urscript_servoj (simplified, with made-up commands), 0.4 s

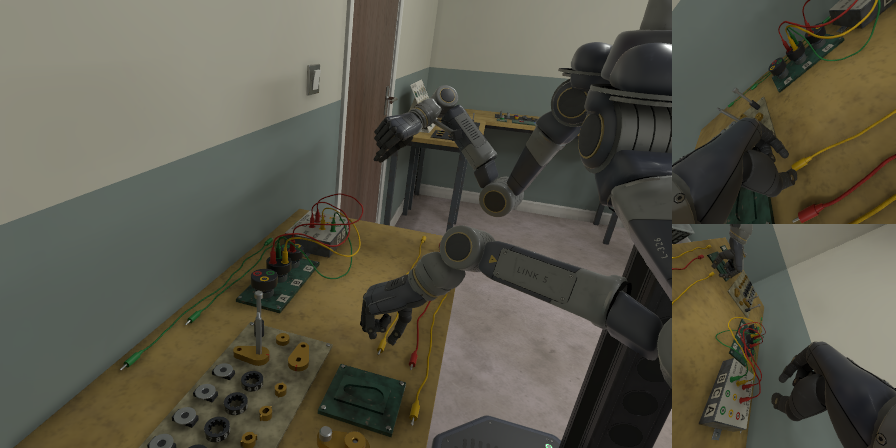R joints 29 31 -9 103 64 -95 -78, 517 -190 1035, 57 19 -80, 14 94 32, 8, tips 15 30 124, 15 63 126, 6 43 74, -10 40 66, -21 39 59. L joints 104 52 -123 121 19 -55 38, 376 270 837, 1 0 -100, -100 -2 -1, 9, tips 15 -29 125, 15 -64 125, 6 -43 74, -10 -40 66, -22 -39 59. Torso joints 602. Base. Camera 268 914 1333, 28 -87 -40, -94 -33 6
right: servoj([0.5112, 0.5385, -0.1519, 1.7900, 1.1185, -1.6586, -1.3638])
right: rq_move(234)
right: set_thumb([0.015, 0.030, 0.124])
right: set_index([0.015, 0.063, 0.126])
right: set_middle([0.006, 0.043, 0.074])
right: set_ring([-0.010, 0.040, 0.066])
right: set_little([-0.021, 0.039, 0.059])
left: servoj([1.8208, 0.9100, -2.1489, 2.1042, 0.3341, -0.9597, 0.6685])
left: rq_move(231)
left: set_thumb([0.015, -0.029, 0.125])
left: set_index([0.015, -0.064, 0.125])
left: set_middle([0.006, -0.043, 0.074])
left: set_ring([-0.010, -0.040, 0.066])
left: set_little([-0.022, -0.039, 0.059])
set_torso([0.602])
set_base([0.000, 0.000, 0.0000])

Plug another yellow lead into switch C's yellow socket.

right: set_thumb([0.015, 0.031, 0.125])
right: set_index([0.015, 0.062, 0.125])
right: set_middle([0.007, 0.044, 0.074])
left: servoj([1.7785, 0.9510, -2.2222, 2.0441, 0.2705, -0.8662, 0.7669])
left: set_thumb([0.015, -0.030, 0.124])
left: set_middle([0.006, -0.044, 0.074])
left: set_little([-0.021, -0.038, 0.060])
